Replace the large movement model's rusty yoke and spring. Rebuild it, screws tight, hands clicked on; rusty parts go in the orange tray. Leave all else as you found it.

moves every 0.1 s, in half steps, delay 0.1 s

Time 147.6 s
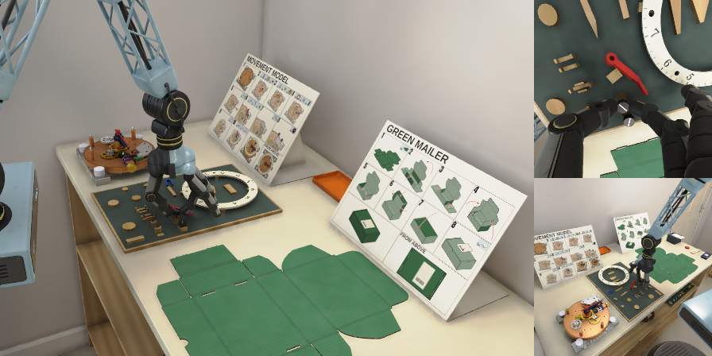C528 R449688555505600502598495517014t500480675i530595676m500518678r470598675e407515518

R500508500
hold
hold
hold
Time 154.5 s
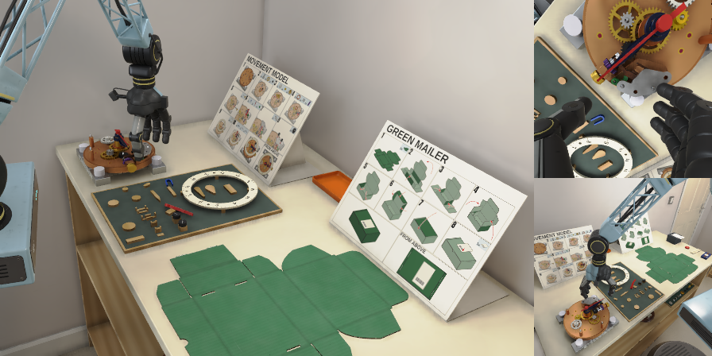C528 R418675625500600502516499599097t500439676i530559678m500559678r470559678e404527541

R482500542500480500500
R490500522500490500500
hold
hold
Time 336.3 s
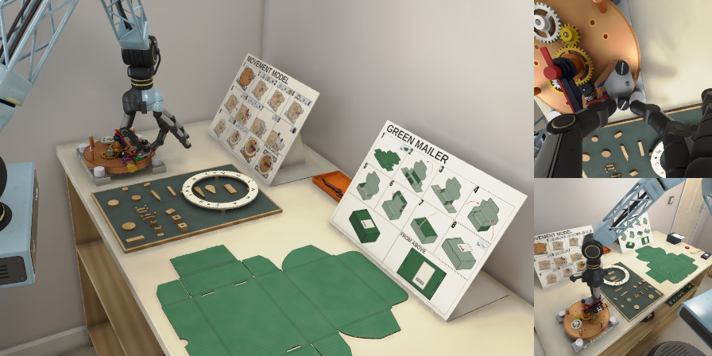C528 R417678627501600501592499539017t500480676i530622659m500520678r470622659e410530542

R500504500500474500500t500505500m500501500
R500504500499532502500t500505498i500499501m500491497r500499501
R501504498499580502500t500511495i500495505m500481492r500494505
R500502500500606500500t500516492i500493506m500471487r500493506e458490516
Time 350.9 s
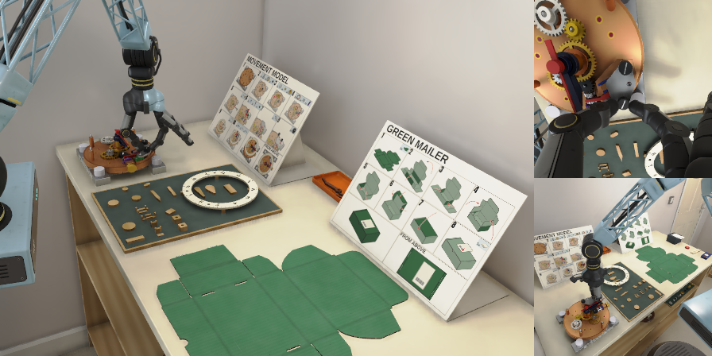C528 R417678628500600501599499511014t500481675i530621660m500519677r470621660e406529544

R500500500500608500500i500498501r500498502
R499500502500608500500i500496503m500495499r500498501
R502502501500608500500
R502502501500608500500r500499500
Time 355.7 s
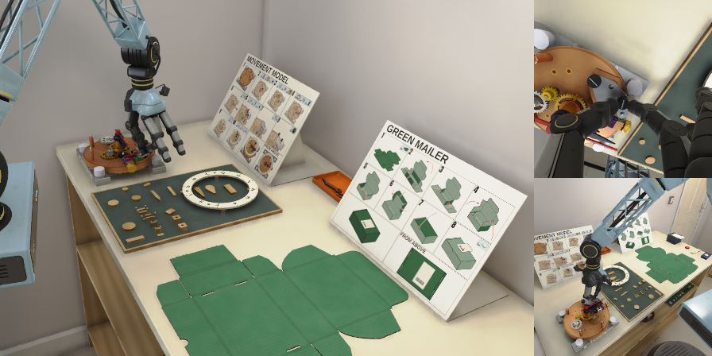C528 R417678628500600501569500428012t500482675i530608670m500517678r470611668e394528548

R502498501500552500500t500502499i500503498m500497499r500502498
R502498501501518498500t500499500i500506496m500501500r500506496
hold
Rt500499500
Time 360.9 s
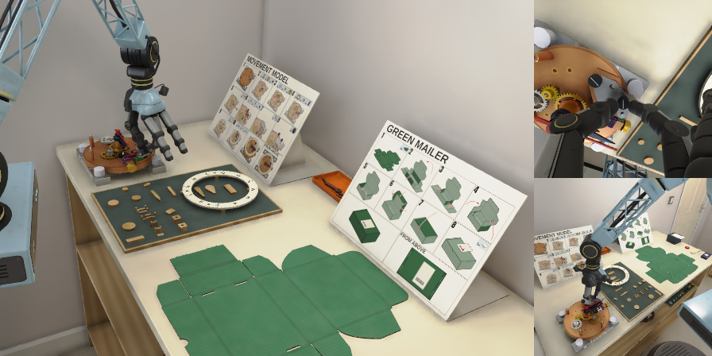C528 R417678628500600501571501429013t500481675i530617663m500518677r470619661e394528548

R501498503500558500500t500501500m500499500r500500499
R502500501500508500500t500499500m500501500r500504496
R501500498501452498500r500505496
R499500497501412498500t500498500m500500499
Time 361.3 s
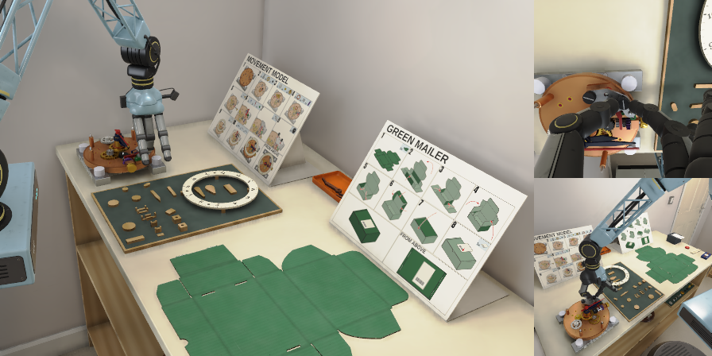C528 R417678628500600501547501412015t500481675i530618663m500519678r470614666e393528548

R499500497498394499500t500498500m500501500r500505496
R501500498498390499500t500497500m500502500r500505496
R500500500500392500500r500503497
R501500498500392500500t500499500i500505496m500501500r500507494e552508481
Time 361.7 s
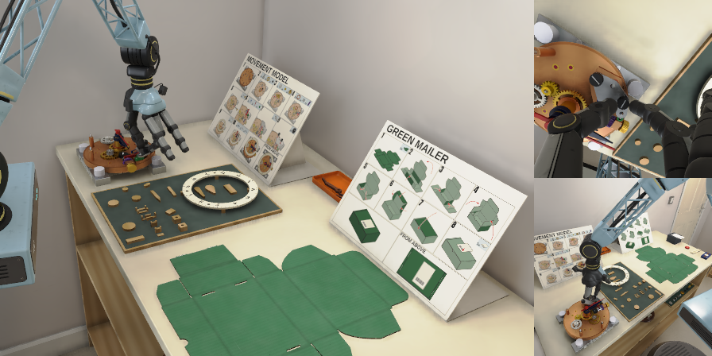C528 R417678628501600500594499466018t500479675i530618663m500520678r470618663e401529545

R502500496500392500500t500504500i500507494m500496500r500506494
R501500498500392500500
R498500499500412500500
R498502499500452500500t500504500m500501500
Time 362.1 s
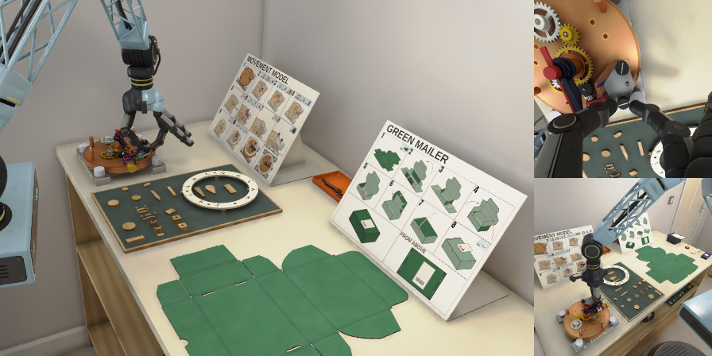C528 R417678628501600501592499540015t500481675i530624658m500519678r470621660e411530542

R501504498499504502500t500503499i500499501m500492497r500503497
R500502500499558502500i500497502r500502498
R500502500500596500500t500503499i500496503m500491497r500501499e463492514
R498502499500610500500i500497503m500492498
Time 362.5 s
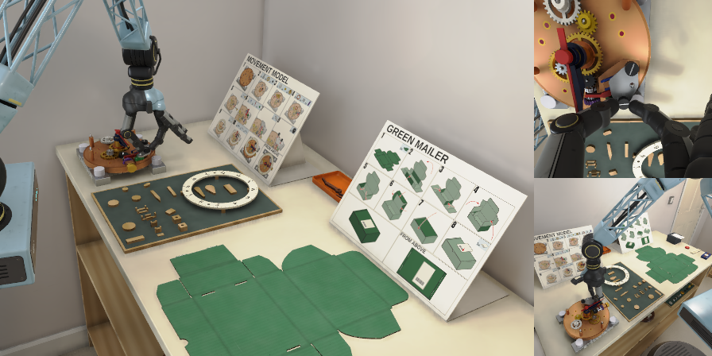C528 R417678628500600500596500528013t500482675i530622659m500518678r470618662e408530543

R500500500502610501500i500495504r500502498
R499500502502610501500i500495504r500502498
R499500502500610500500
R499502502500608500500
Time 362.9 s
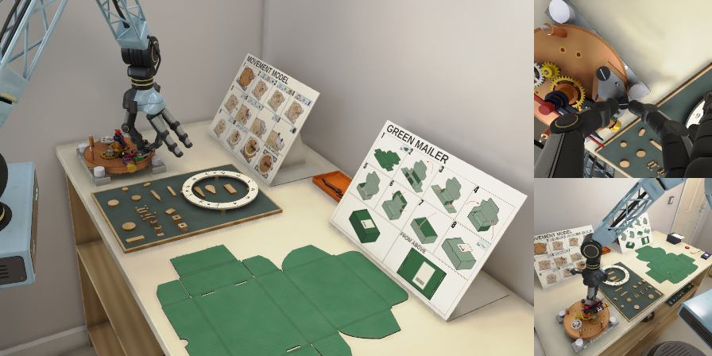C528 R417678628500600501589500454013t500482676i530617663m500518678r470615665e398528546

R501502503500608500500i500499501m500493498r500505496
R502500501500582500500t500502499m500497499r500503498
R502498501500542500500t500499500i500501500m500501500r500501500
hold
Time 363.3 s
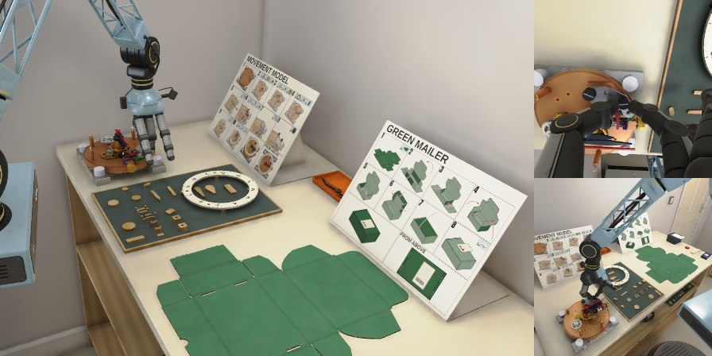C528 R417678628500600501543501410013t500482676i530616664m500518678r470616664e391528549

Rt500499500m500501500
Rt500499500m500501500
Rt500498500m500502500
Rt500495500m500504500
Rt500496500m500503500
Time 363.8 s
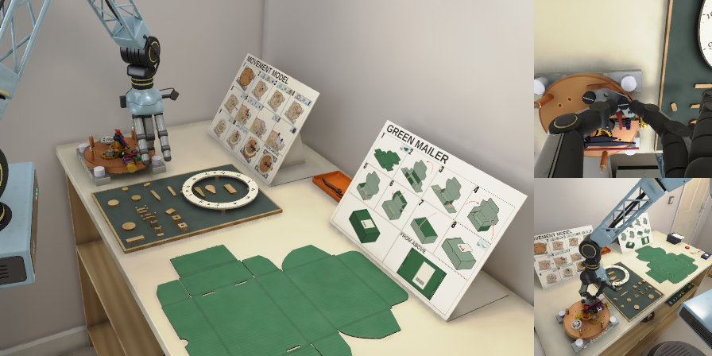C528 R417678628500600501542501409017t500480676i530617664m500520678r470614666e391528549

R500500500500498500500i500503497r500505496
R500500500500470500500t500498500i500505495r500507494e518500493
R498500499500430500500i500506495r500506495
R501500498500400500500i500505496r500505496
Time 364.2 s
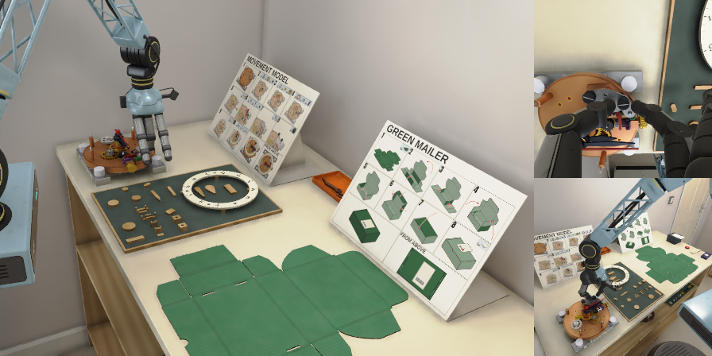C528 R417678628500600501554501416023t500476676i530620661m500523678r470617664e394528548

R499500497500392500500i500503497r500505496
R499500497500392500500i500501499r500505496
R502500496501392498500i500501499r500505496e550506480
R501500498500392500500t500502500m500498500
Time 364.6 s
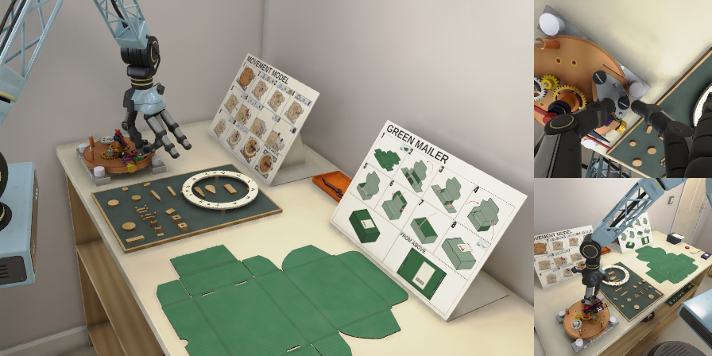C528 R417678628500600501597500475024t500476676i530621660m500523678r470622660e403529545

R501500498500394500500t500505500m500495500
R501500498500398500500
R501500498500430500500t500505500m500495500
R499502497500474500500t500505500m500500499
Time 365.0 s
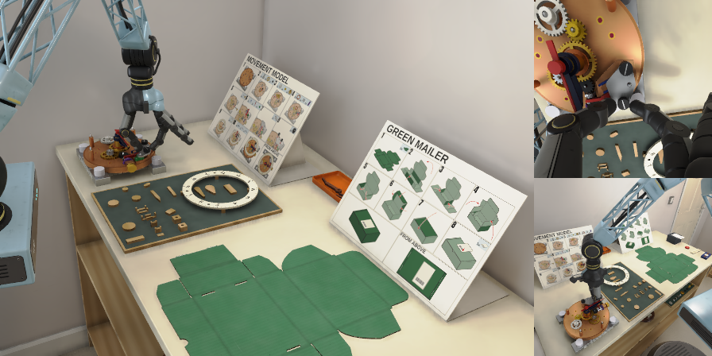C528 R417678628501600501589499546017t500479676i530623659m500520678r470623659e411531542

R498502499499534502500t500501500m500498499
R500502500499580502500t500504498i500500499m500491497r500501499
R499502502500604500500t500510496i500497502m500480493r500498502e458492516
R497500501500608500500t500517493i500494505m500472488r500494505
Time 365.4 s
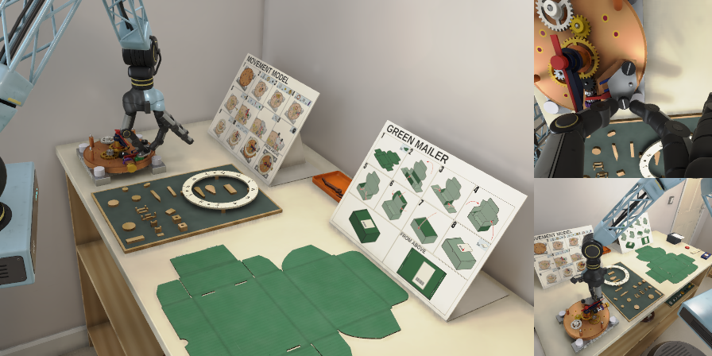C528 R417678628500600501598500518014t500481676i530621660m500518678r470622659e407530544

R497500501500610500500t500517493i500493505r500491507
R499500502500610500500t500513495i500495504m500479492r500492506
R499500502500608500500t500509497m500486495
R501502503500608500500t500504498i500503498m500491497r500502499
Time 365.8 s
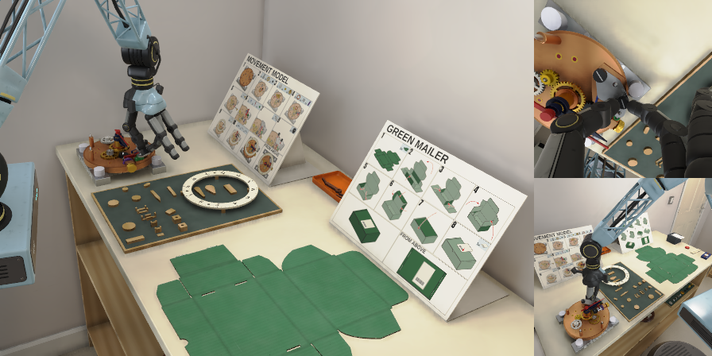C528 R417678628500600500584500445009t500483675i530610669m500516677r470610669e397528547

R501502503500598500500t500501499i500503498m500496498r500504497
R501502503501562498500t500501500i500499500m500499500r500502498
R501500503501514498500t500499500i500498502m500501500r500499501
R502500501501458498500r500497502e523500493
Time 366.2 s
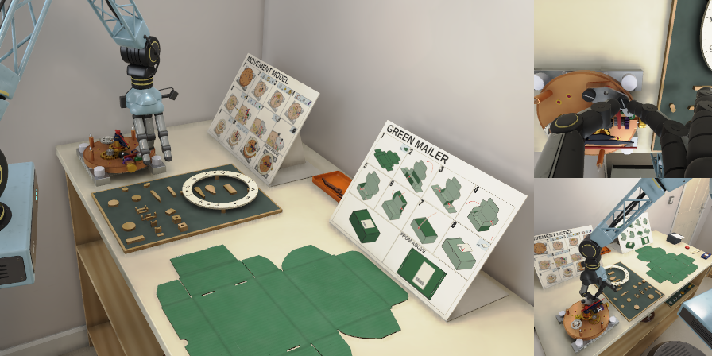C528 R416678628500600501542501409011t500483675i530611668m500517678r470611668e391528549

R502502501500414500500t500498500r500496503
R503502499500394500500m500500499r500499501
R499500497500390500500t500496500m500503499r500500501
R497500497500392500500t500495500m500504500r500502499
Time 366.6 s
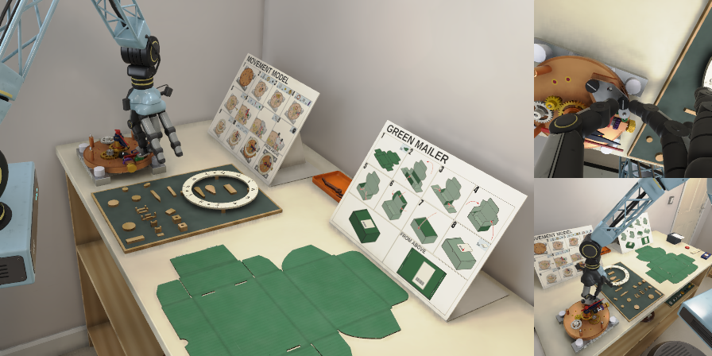C528 R417678628500600501585500447014t500481675i530610669m500518677r470609670e399528546

R499500497500392500500m500504500
R501502498500392500500t500502501i500515488m500498501r500515487
R501500498500392500500t500503501e552514481
R501500498500410500500
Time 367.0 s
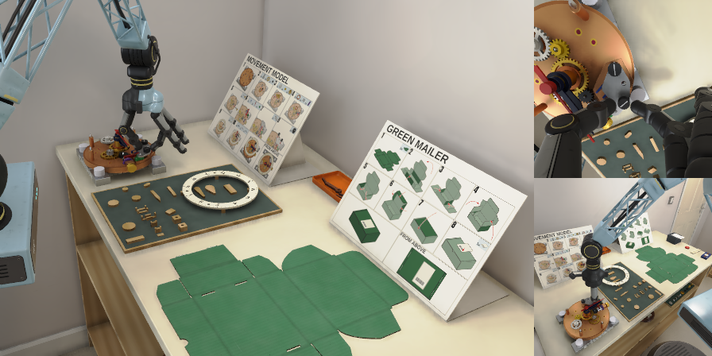C528 R417678628500600501598499520019t500478675i530616664m500521678r470614666e409530543

R501500498500448500500t500504500m500501500
R500502500500498500500t500501500i500501499m500497499
R500502500500554500500t500507497i500497502m500488495r500504497
R500502500500592500500t500511495i500493506m500479492r500499501
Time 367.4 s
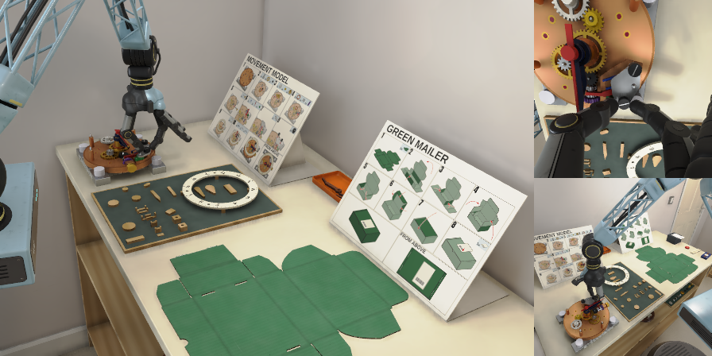C528 R417678628501600501589499545015t500481676i530624657m500520678r470619662e410530542

R497500501500606500500t500508496i500493506m500486495r500496503e458490516
R499500502502608501500t500505498i500492506m500493498
R499500502502608501500t500503499i500494505m500495499r500498501
R499500502500608500500i500496502r500499500
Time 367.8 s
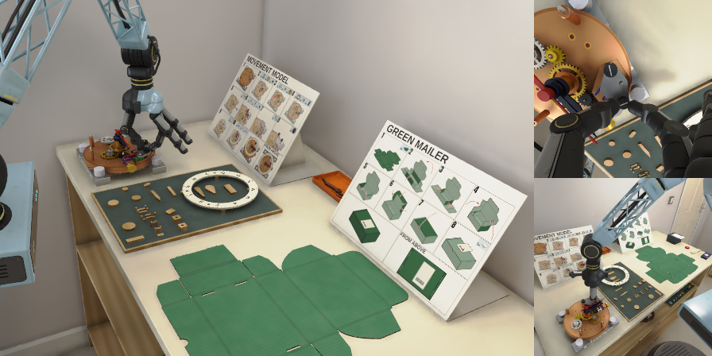C528 R417678628500600501596500473011t500482675i530616664m500517677r470615665e401528545

R501500503500608500500r500499501
R502502501500608500500i500501499m500494498
R502500501500586500500t500501500i500502499m500497499r500499500
R502500501500546500500t500499500i500501500m500501500r500500499
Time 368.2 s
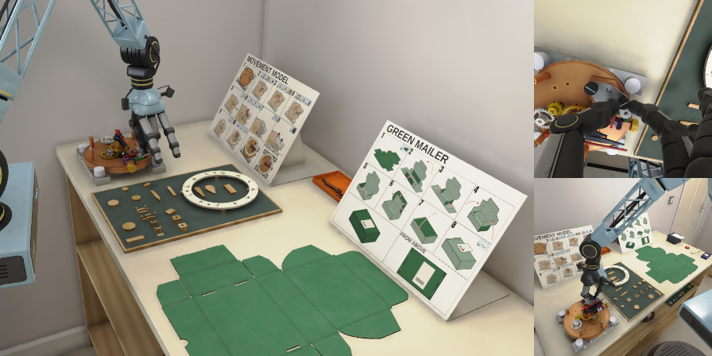C528 R417678628500600501552500414011t500483675i530614665m500517678r470615665e392528549

R500498500500490500500r500501499
R498500499500436500500m500501500e532502488
R498500499500402500500t500498500m500501500
R501500498500392500500m500501500
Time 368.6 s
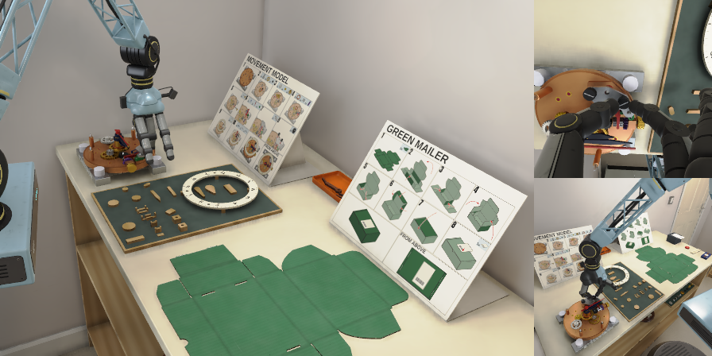C528 R416678628500600501565500424014t500482675i530614665m500519678r470616664e396528547

R501500498500392500500t500496500m500503500
R499500497500392500500t500497500
R501500498500392500500t500499501i500510491m500499500r500509493
R501500498500392500500t500503501m500495500e552510481
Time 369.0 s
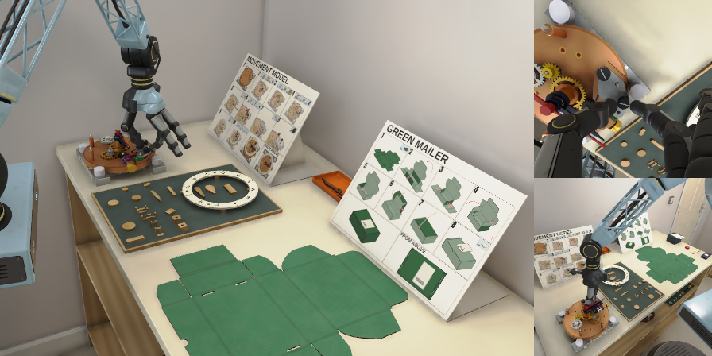C528 R417678628500600500600500490020t500479675i530614665m500522678r470616664e404529544

R501500498500394500500t500503501m500495500
R501502498500424500500t500504500m500499500
R498502499500466500500t500501500m500498499
R498502499500522500500t500503498i500499501m500493497r500499500
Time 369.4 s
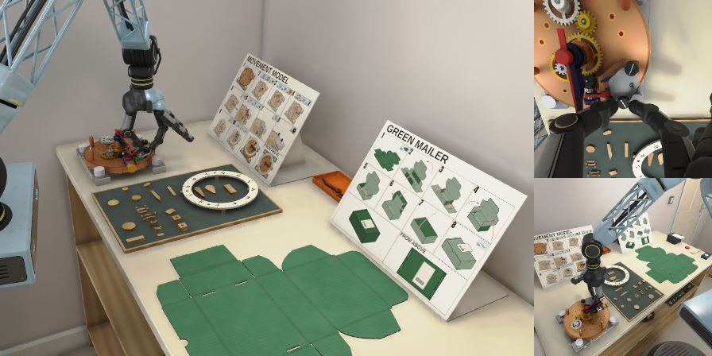C528 R417678628501600501587499550014t500481676i530624657m500519678r470623658e412531542

R500502500500570500500i500498502m500492497r500498502
R497502501502600501500t500504499m500492498r500497502e461490514
R497500501502610501500i500497503
R500500500502610501500i500496503
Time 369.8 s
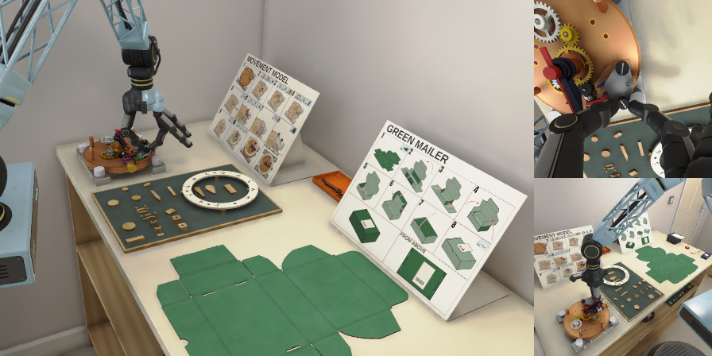C528 R417678628501600501600499504012t500482675i530622658m500518677r470619662e405529544

R499500502499608502500t500503499i500496504r500502498
R499500502499608502500i500495504
R502502501500608500500
R501500503500604500500m500494498
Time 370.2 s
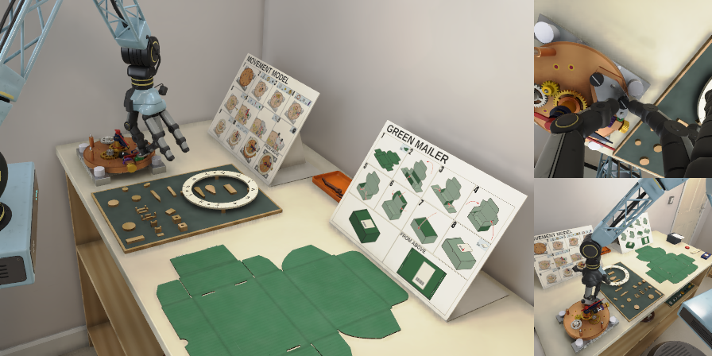C528 R417678628500600501568501426012t500482675i530617663m500517678r470614666e395528548

R501500503500570500500t500501500i500501499m500498500r500502499
R502498501t500499500i500503498m500501500r500501500
R500498500501504498500
Rt500498500m500501500
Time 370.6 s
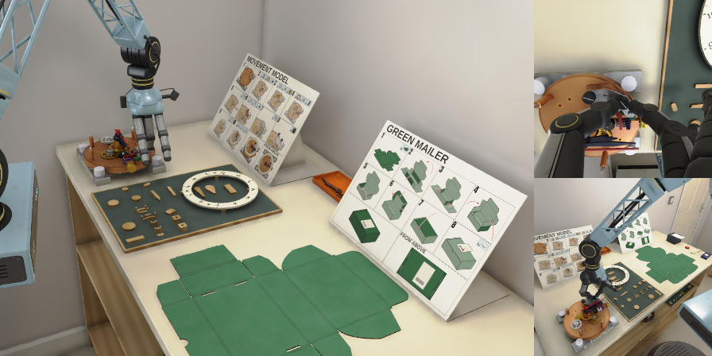C528 R417678628500600501541501409013t500482675i530618662m500518678r470615665e391528549

Rm500501500
Rt500497500m500503500
Rt500496500m500504500
hold
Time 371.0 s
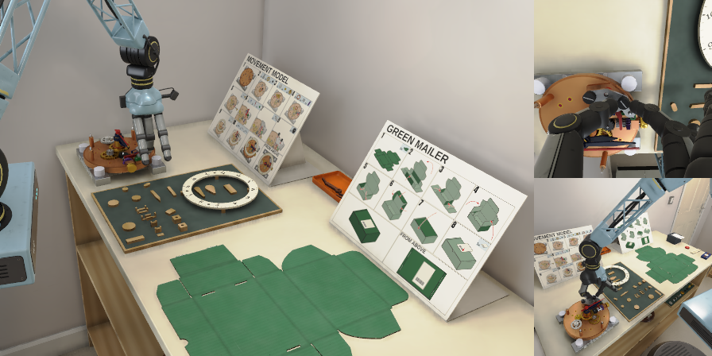C528 R417678628500600501542501409019t500479675i530619662m500521678r470614666e390527549

R500500500500496500500t500497500i500502498m500501500r500505496e510502498
R501500498500462500500t500498500i500504497r500507494
R501500498500422500500t500498500i500504496r500509493
R501500498500398500500i500503497r500505496
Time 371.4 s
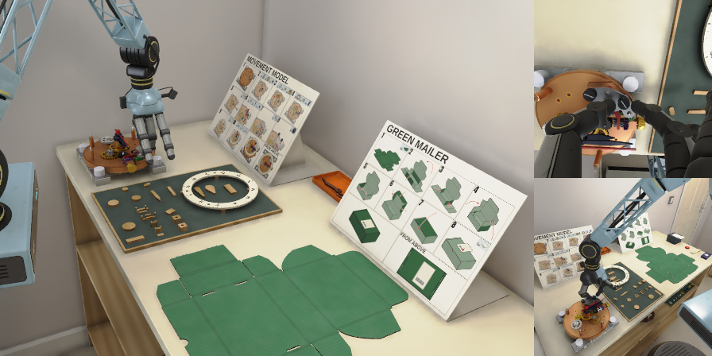C528 R417678628500600501564500423023t500476676i530623658m500522678r470618663e394528548

R499500497498392499500i500501499r500505496
R499500497498392499500i500505496r500504496
R499500497500392500500i500505496
R501500498500392500500t500502500m500497500e555510480
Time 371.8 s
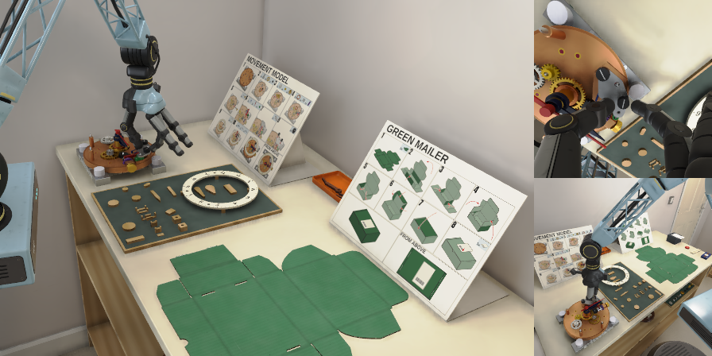C528 R417678628501600501599499488024t500475676i530624658m500522678r470621660e403529545

R501500498500392500500t500504500m500495500
R501500498500402500500m500495500
R501502498500440500500t500504500m500495500
R501502498499486502500t500504501m500499500
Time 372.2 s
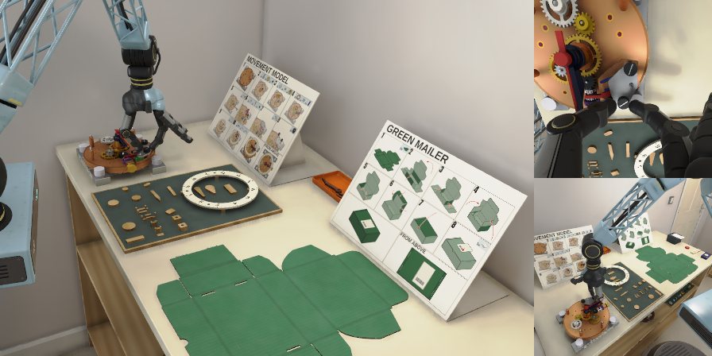C528 R417678628501600501587499550016t500479676i530623658m500519678r470620661e412531542

R498502499499544502500t500504500
R498502499500586500500t500505500
R497500501500606500500t500503498i500501499m500491497r500504497
R499500502502610501500t500503498i500499501m500489496r500502498
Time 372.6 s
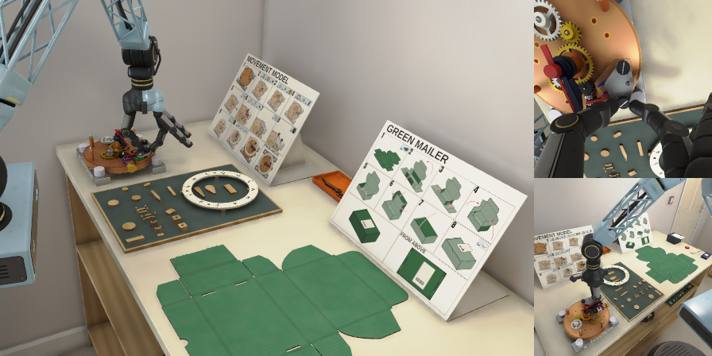C528 R417678627500600500600500505014t500482676i530623658m500520679r470621661e405529544

R501500503502608501500i500498502m500488496r500500499e459492515
R499500502500608500500t500504499i500498502r500498501
R499500502500608500500i500498502m500491497r500495504
R499500502500608500500
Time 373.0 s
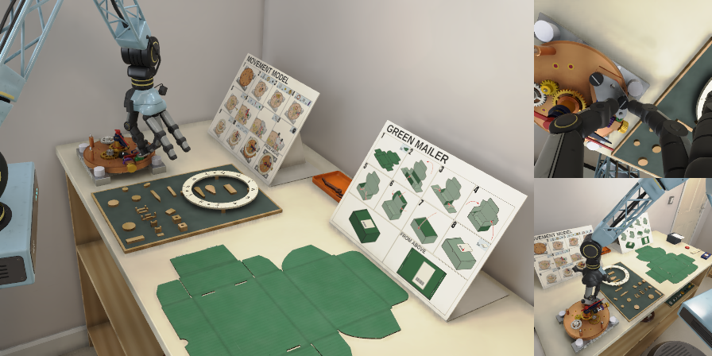C528 R417678628500600501569501428012t500482675i530620661m500517678r470619661e397528547

R501500503500592500500t500502499m500495498r500498502
R501500503500552500500t500500499i500501499m500499500r500502498
Rt500499500m500501500
R500498500t500498500
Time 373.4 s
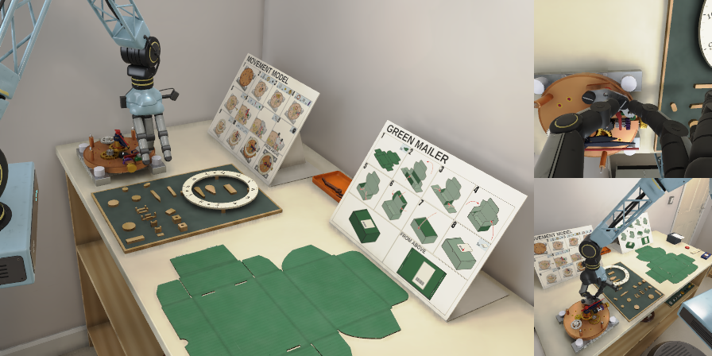C528 R417678628500600501542501409013t500482675i530620661m500518678r470619661e391528549

Rt500498500
R500500500500500500500t500498500m500501500
R500500500t500496500m500504499
hold
hold
